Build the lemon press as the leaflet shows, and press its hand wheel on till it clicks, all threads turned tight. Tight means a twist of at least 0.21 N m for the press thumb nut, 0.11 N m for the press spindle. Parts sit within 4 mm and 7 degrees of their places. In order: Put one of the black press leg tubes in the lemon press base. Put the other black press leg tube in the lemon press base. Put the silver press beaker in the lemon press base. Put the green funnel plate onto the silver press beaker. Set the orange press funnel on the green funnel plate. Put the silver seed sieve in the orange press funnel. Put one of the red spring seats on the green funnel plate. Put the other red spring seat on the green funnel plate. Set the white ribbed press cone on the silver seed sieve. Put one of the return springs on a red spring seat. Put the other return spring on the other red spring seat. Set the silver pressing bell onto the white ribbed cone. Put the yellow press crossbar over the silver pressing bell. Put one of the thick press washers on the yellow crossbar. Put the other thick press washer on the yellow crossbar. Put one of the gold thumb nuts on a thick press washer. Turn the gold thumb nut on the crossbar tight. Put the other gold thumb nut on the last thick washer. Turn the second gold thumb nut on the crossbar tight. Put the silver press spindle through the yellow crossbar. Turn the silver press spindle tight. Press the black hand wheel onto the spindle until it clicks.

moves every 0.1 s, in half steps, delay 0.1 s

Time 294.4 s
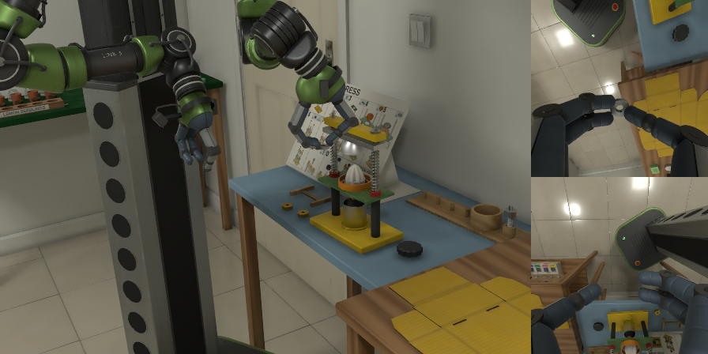C521 R458605554500600500447500585042t500470630i512529631m488529631e380537520 L519593537501600495599500511011t500514628i512487631m488486631e491556622

B488504572
B487505576
B487505580
B486505582
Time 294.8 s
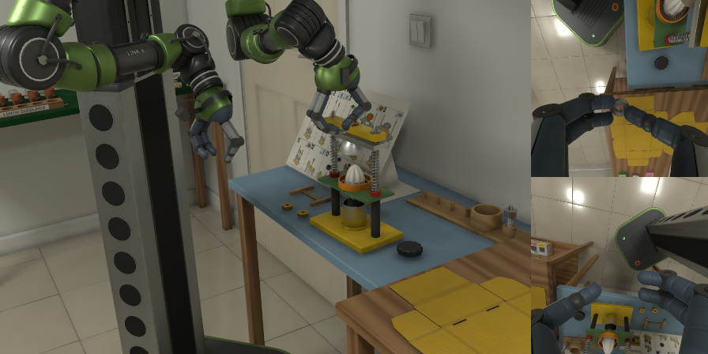C521 R467605564500600500429500570042t500470630i512529631m488529631e396537513 L530593562502600495594500534011t500514628i512487631m488486631e485556636

B486505583
B486505582
B487505580
B487505576
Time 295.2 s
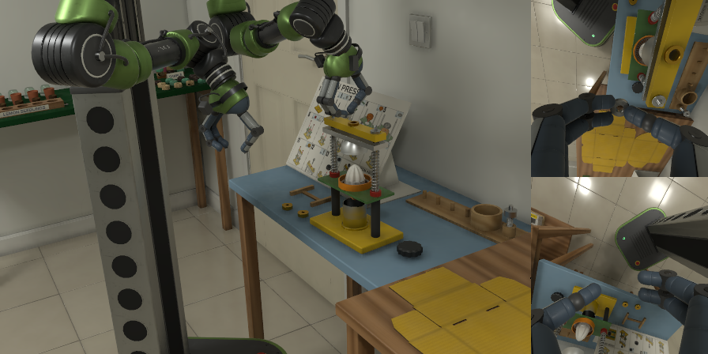C521 R474605575500600500416500554042t500470630i512529631m488529631e417537510 L535593586503600495585500553011t500514628i512487631m488486631e474556651

L498498501t500498499 B488505571
B489504565
B491504558
B492503549
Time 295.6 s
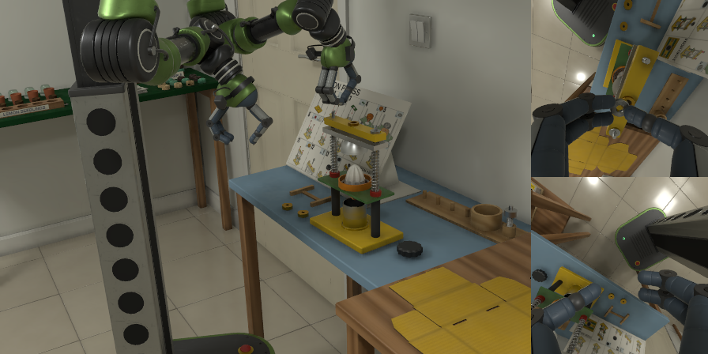C521 R477605588500600500406500533042t500470630i512529631m488529631e436537511 L535592613504600496570500571011t500514628i512487631m488486631e462556661

B493503540
B495502531
B497502520
B498501509
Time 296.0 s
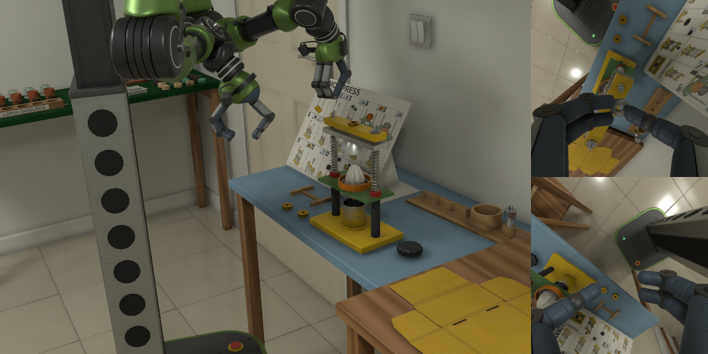C521 R478605594500600500402500522042t500470630i512529631m488529631e447537514 L533592626504600497562500578011t500514628i512487631m488486631e454556666

hold
hold
L497486499
L497476497501498502500
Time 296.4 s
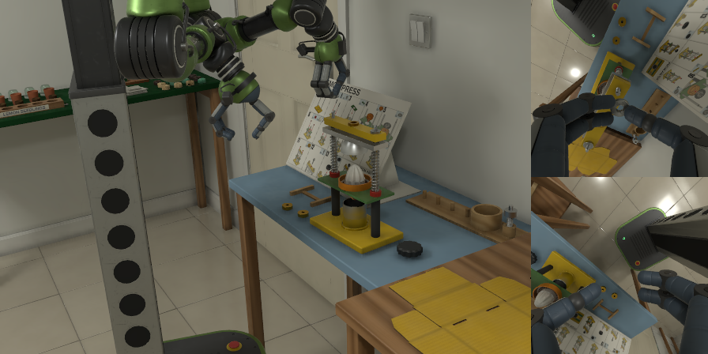C521 R478605595500600500402500521042t500470630i512529631m488529631e448537515 L532592626504600497561500579011t500514628i512487631m488486631e453556666

L495486497
L496506499
L496516501500500500500
hold
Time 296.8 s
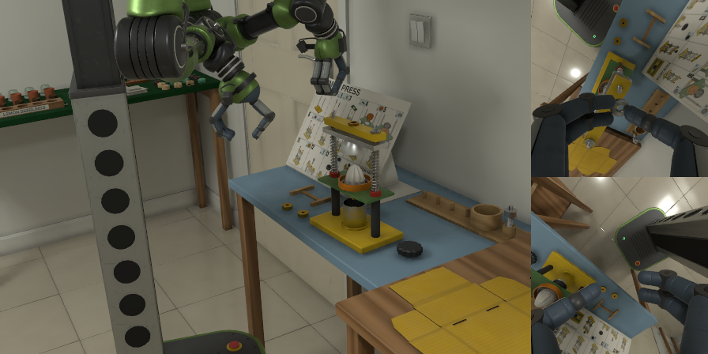C521 R478605595500600500402500521042t500470630i512529631m488529631e448537515 L532591626504600497561500579011t500514628i512487631m488486631e454555665

hold
hold
hold
L497504503504500501500
L495510504506500500500
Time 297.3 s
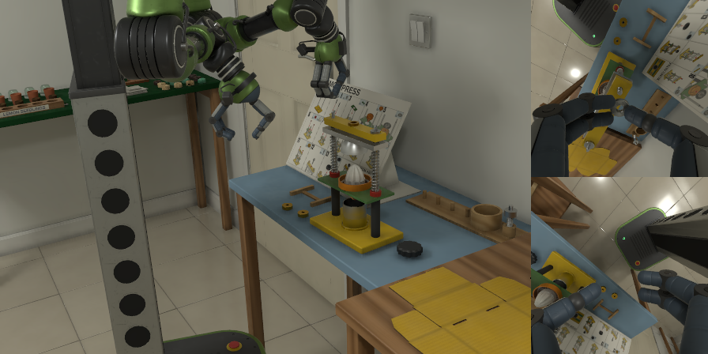C521 R478605595500600500402500521042t500470630i512529631m488529631e448537515 L532592626504600497561500579011t500514628i512487631m488486631e453555666

L495520504
L494530502
L496536501
L496536501
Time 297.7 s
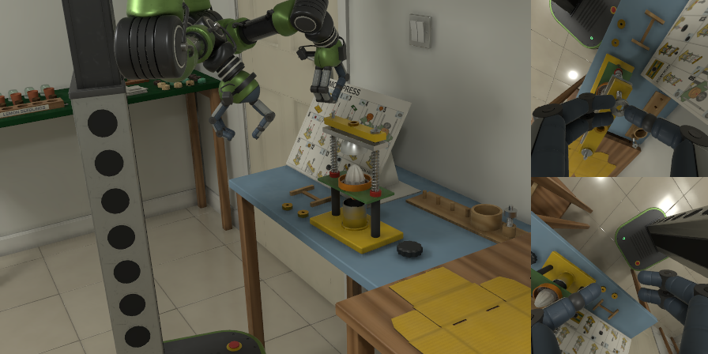C521 R478605595500600500402500521042t500470630i512529631m488529631e448537515 L532595626504600500561498579011t500514628i512487631m488486631e453555665

L499526503500500500500
hold
hold
hold
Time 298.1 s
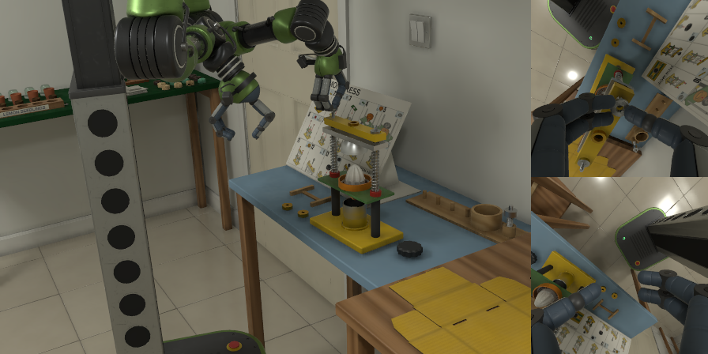C521 R478605595500600500402500521042t500470630i512529631m488529631e448537515 L532600626503600500561498579011t500514628i512487631m488486631e453556666

hold
L496500501
L496506501
L496510501
L496512501
L498512501
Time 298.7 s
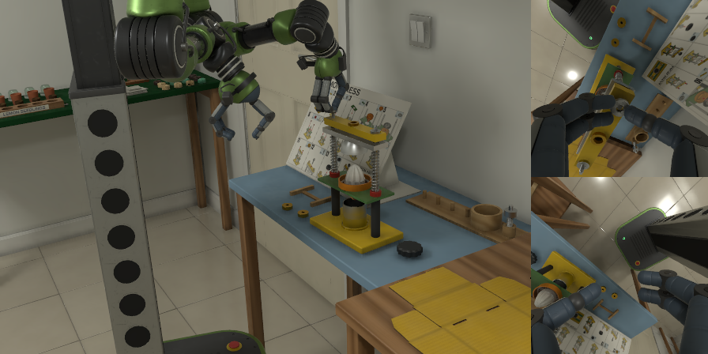C521 R478605595500600500402500521042t500470630i512529631m488529631e448537515 L532601626503600500561498579011t500514628i512487631m488486631e452556666

L498512501
L498512501
L499512503
L497512503
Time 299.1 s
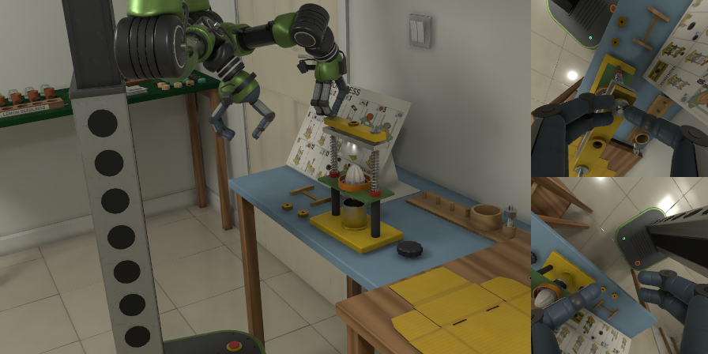C521 R478605595500600500402500521042t500470630i512529631m488529631e448537515 L532603626503600500561498579011t500514628i512487631m488486631e452556666

hold
hold
hold
hold
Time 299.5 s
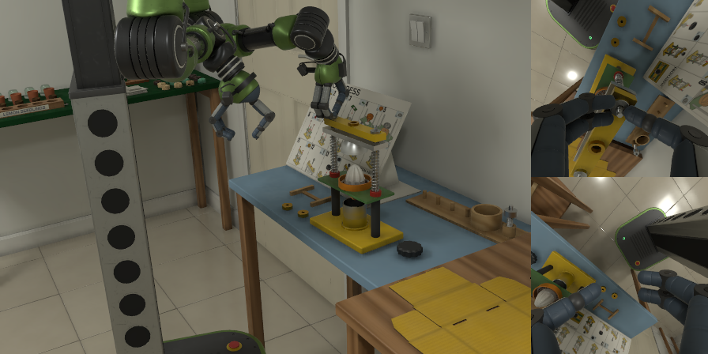C521 R478605595500600500402500521042t500470630i512529631m488529631e448537515 L532605626503600500561498579011t500514628i512487631m488486631e452556666

Lt500499500i500501499m500502499
L498498501t500499500i500500501m500499500
Lt500502500i500498500m500498500
Lt500503500i500497500m500497500
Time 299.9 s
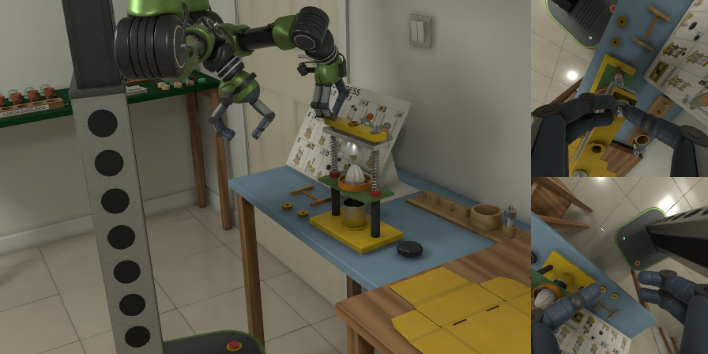C521 R478605595500600500402500521042t500470630i512529631m488529631e448537515 L532605626503600500561498579011t500514628i512487631m488486631e452556666

Lt500506500i500494500m500494500
Lt500514501i500486500m500487500
Li500487500m500487500
hold
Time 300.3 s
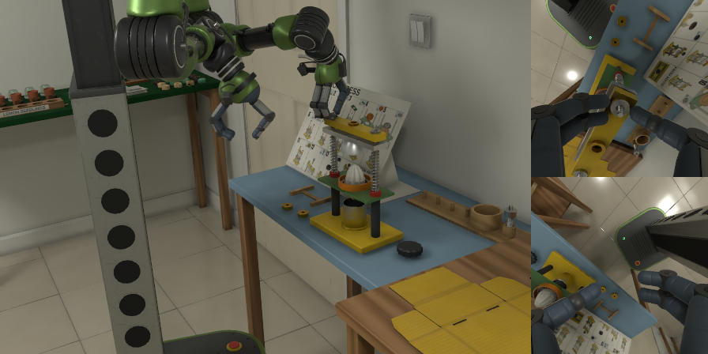C521 R478605595500600500402500521042t500470630i512529631m488529631e448537515 L532605626503600500561498579023t500520629i512481631m488480631e452556666

Lt500504500
hold
L497490503
L497476503
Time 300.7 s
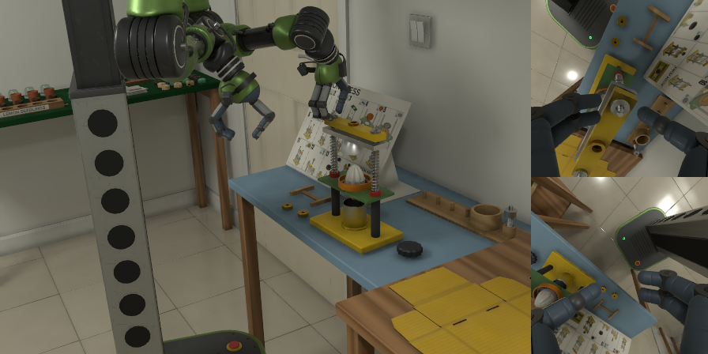C521 R478605595500600500402500521042t500470630i512529631m488529631e448537515 L532605626503600500561498579042t500530629i512471631m488471631e452556666

L487468506
L466470513
L444494520498502501500
L423532529499502503500
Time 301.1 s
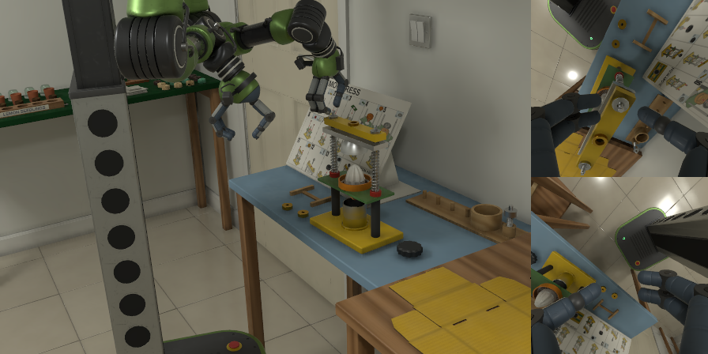C521 R478605595500600500402500521042t500470630i512529631m488529631e448537515 L531601626504600500561498579042t500530629i512471631m488471631e451556667

L419570535
L426596537
L437612539501500502500
L448620540
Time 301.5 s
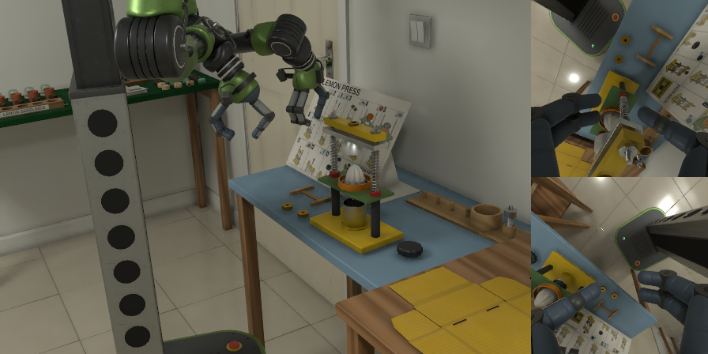C521 R478605595500600500402500521042t500470630i512529631m488529631e448537515 L518611632503600499562499579042t500530629i512471631m488471631e442558674

L455624542501500502500
L457624543
L457624548501498502500
L455622550
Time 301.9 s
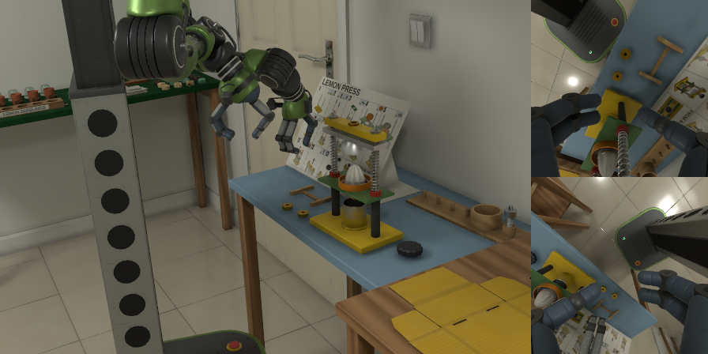C521 R478605595500600500402500521042t500470630i512529631m488529631e448537515 L510631638501600500562499579042t500530629i512471631m488471631e435559680

L457622550
L459622549
L465612543499498503500
L476596529
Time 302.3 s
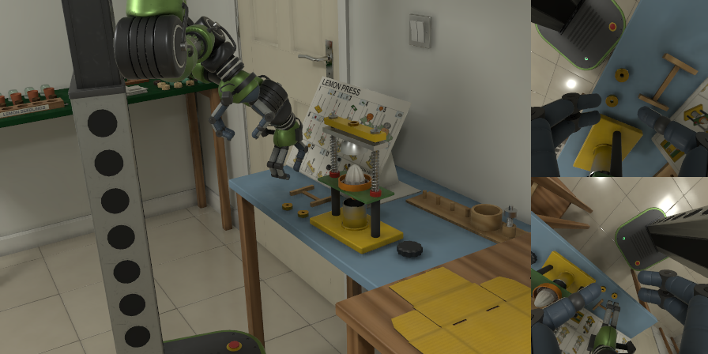C521 R478605595500600500402500521042t500470630i512529631m488529631e448537515 L504651646501600500561499579042t500530629i512471631m488471631e433559682

L487568517
L494540506500500500500
hold
L498504501
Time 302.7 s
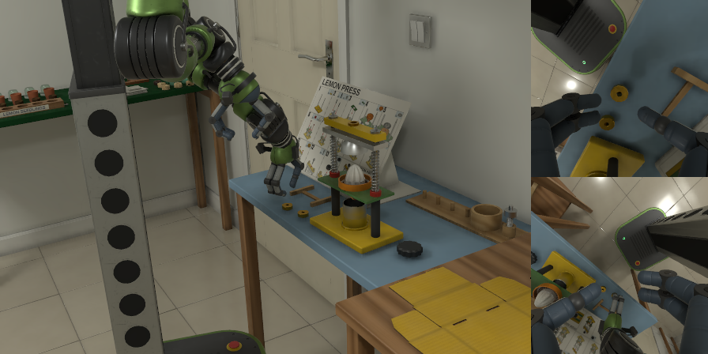C521 R478605595500600500402500521042t500470630i512529631m488529631e448537515 L502662649500600500561500580042t500530629i512471631m488471631e435559680

hold
hold
L499516503
L501534502
L501550502
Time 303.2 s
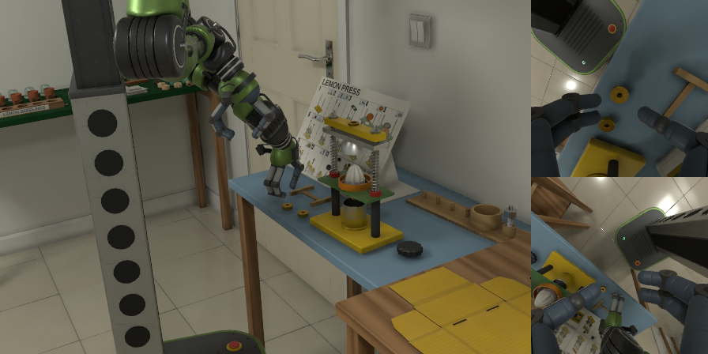C521 R478605595500600500402500521042t500470630i512529631m488529631e448537515 L501662649500600500561500579042t500530629i512471631m488471631e435559680

L500556500
L500552500499502498500
L501542502
L499526503
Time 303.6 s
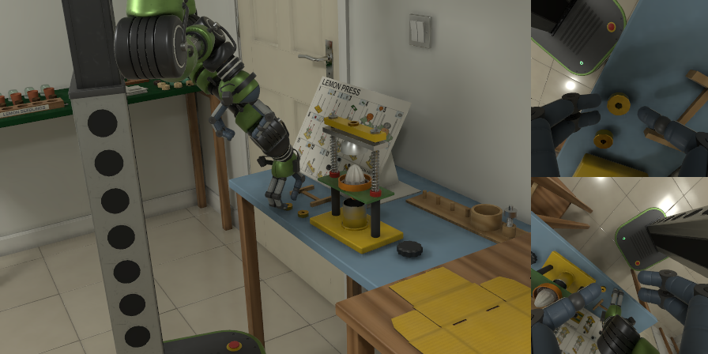C521 R478605595500600500402500521042t500470630i512529631m488529631e448537515 L502672649500600500561500579042t500530629i512471631m488471631e440559676

hold
hold
hold
hold
Lt500492501i500509500m500509500
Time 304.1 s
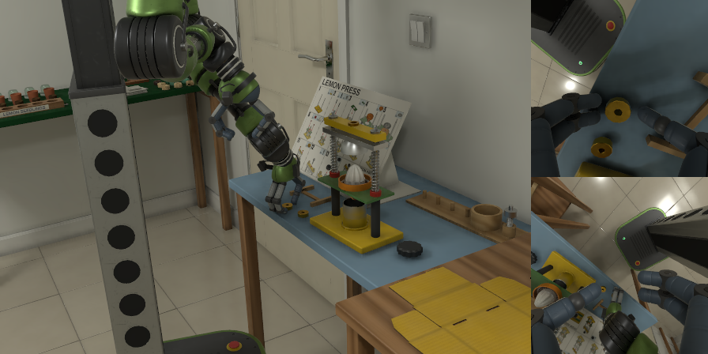C521 R478605595500600500402500521042t500470630i512529631m488529631e448537515 L502674649500600500561500579042t500530629i512471631m488471631e443558674

Lt500488501i500512500m500512500
Lt500488500i500512500m500513500
Lt500498499i500501499m500502499
Lt500498498i500502499m500502499
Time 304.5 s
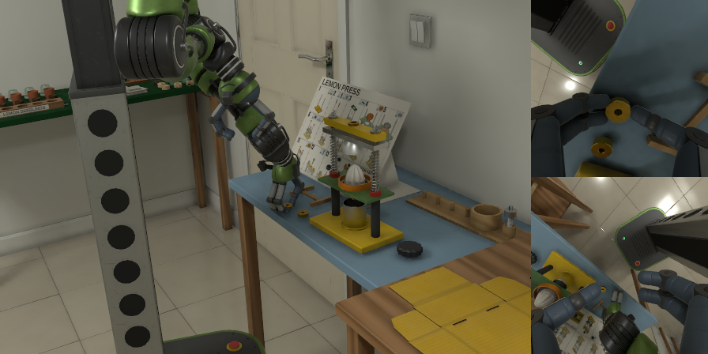C521 R478605595500600500402500521042t500470630i512529631m488529631e448537515 L502674649500600500561500579023t500520630i512481631m488480631e443558674

Lt500495497i500503498m500503498
L498496501t500494497m500504498
L498488501i500505498m500504498
L498472501m500504498
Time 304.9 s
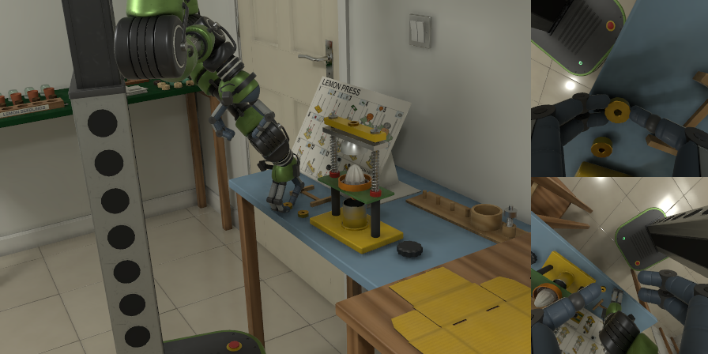C521 R478605595500600500402500521042t500470630i512529631m488529631e448537515 L502674649500600500561500579021t500519629i512481630m488481630e443558674

L498456501
L498444501
L498440501
L498450501
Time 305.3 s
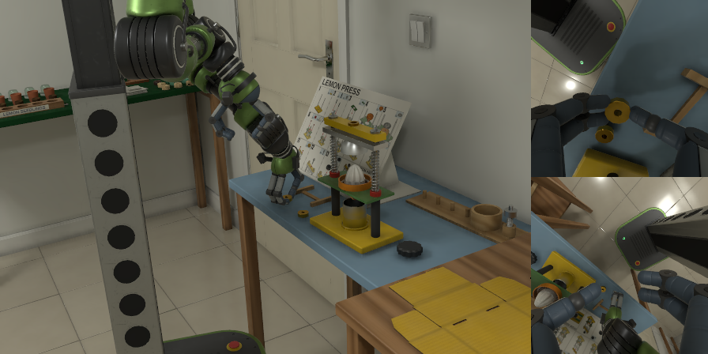C521 R478605595500600500402500521042t500470630i512529631m488529631e448537515 L502667649500600500561500579021t500519629i512481630m488481630e438559677

L499468503
hold
hold
hold
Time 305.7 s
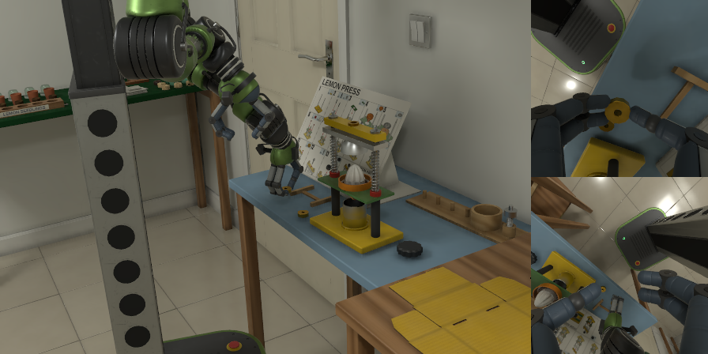C521 R478605595500600500402500521042t500470630i512529631m488529631e448537515 L502662649500600500561500579021t500519629i512481630m488481630e435559680

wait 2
L501492497
L502482493
L505464488500498500500
L507448483498498501500
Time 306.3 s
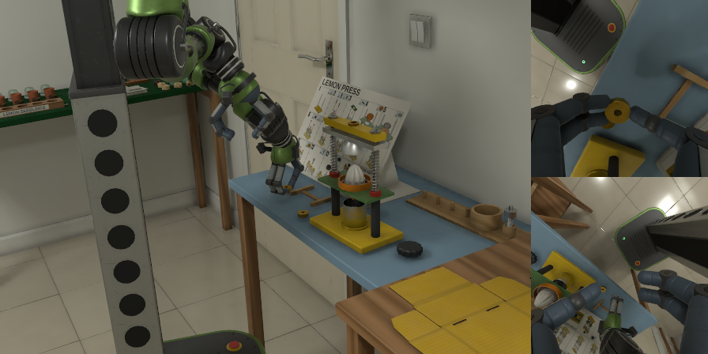C521 R478605595500600500402500521042t500470630i512529631m488529631e448537515 L502661648500600500561500579021t500519629i512481630m488481630e435559680

L512422473
L517398463498496501500
L519380454498496501500
L521372449498496501500
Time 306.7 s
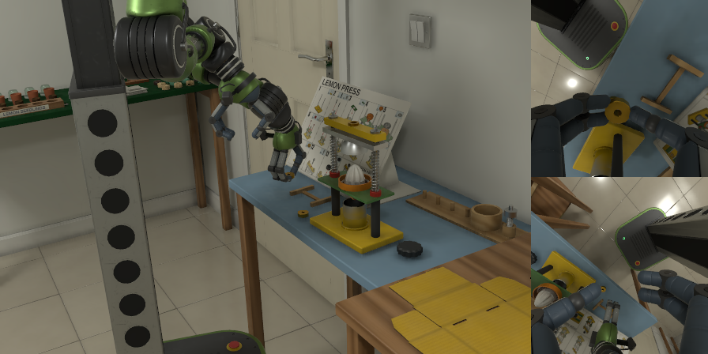C521 R478605595500600500402500521042t500470630i512529631m488529631e448537515 L504648644500600499560501580021t500519629i512481630m488481630e433559682

L522368445497496499500
L523368442
L524370438499496498500
L527372433500496500500
